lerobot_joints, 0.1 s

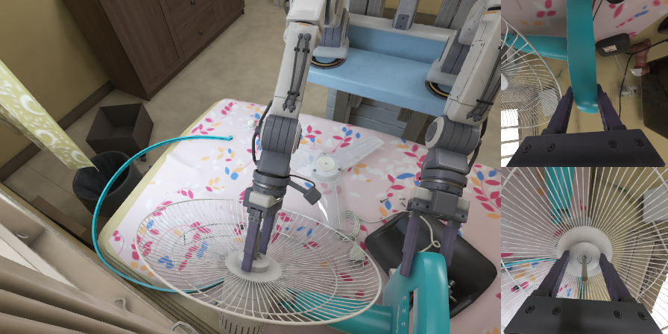R joints -13 46 73 -9 16 107, 971 -39 865, 71 12 -70, 70 1 71, 57. L joints 1 25 119 14 -31 -8, 871 228 908, 90 15 -40, -17 99 -2, 39. Torso joints 538. Camera 1110 114 1434, -45 -39 -80, -52 85 -12
{"right_j1.pos": -12.7, "right_j2.pos": 45.6, "right_j3.pos": 72.8, "right_j4.pos": -8.8, "right_j5.pos": 16.2, "right_j6.pos": 106.8, "right_grip.pos": 71, "left_j1.pos": 1.1, "left_j2.pos": 25.2, "left_j3.pos": 118.9, "left_j4.pos": 14.4, "left_j5.pos": -31.0, "left_j6.pos": -7.9, "left_grip.pos": 49, "t1.pos": 538.5}

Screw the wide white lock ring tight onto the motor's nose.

{"right_j1.pos": -12.6, "right_j2.pos": 45.5, "right_j3.pos": 73.3, "right_j4.pos": -7.9, "right_j5.pos": 15.1, "right_j6.pos": 134.1, "right_grip.pos": 65, "left_j1.pos": 0.5, "left_j2.pos": 25.5, "left_j3.pos": 118.5, "left_j4.pos": 17.9, "left_j5.pos": -31.1, "left_j6.pos": -10.7, "left_grip.pos": 39, "t1.pos": 538.5}
